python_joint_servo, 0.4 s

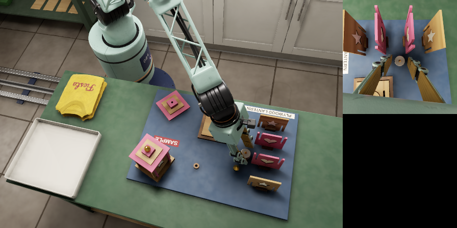R joints 39 37 101 22 26 -48, 752 -502 53, 34 -6 -94, -16 -99 0, 59. Torso joints 14. Camera 733 -916 1103, -25 42 -87, 95 29 -13
arm.servo_j([0.672, 0.640, 1.760, 0.392, 0.459, -0.840])
arm.gripper.move(0.059)
torso.move(0.014)

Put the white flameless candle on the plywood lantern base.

arm.servo_j([0.672, 0.641, 1.762, 0.394, 0.457, -0.843])
arm.gripper.move(0.032)
